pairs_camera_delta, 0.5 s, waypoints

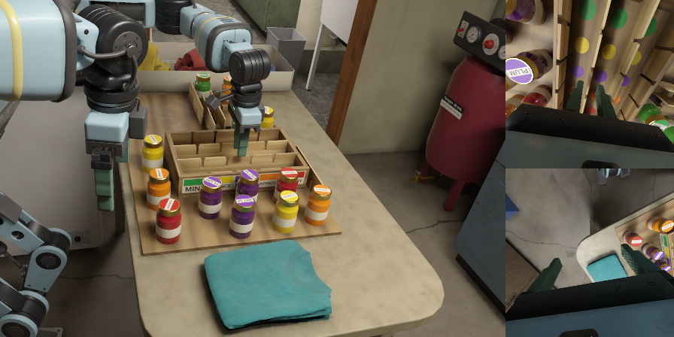R -203 12 709, -13 82 55, -4 -56 83, 110. L -31 -50 1158, -11 82 56, -29 -57 77, 24. Base. Camera 1470, 13 -82 -55

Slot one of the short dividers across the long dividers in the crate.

R: position x=+0 y=+0 z=+0 | L: position x=-6 y=-63 z=+19 rotation rx=-1.5 ry=+13.4 rz=+9.2 grip=-10 | base forward=+0 left=+0 turn_left=+0.0
